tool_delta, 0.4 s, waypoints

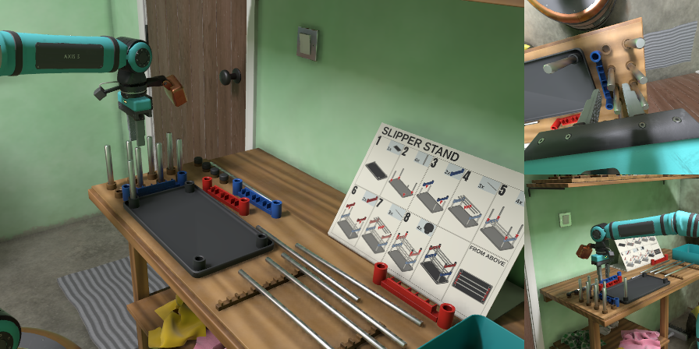R -324 506 1328, 0 100 0, -59 0 81, 38. Base. Camera 671, 1 41 91, 100 -2 0

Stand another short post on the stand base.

R500500555500500499500 B500500500
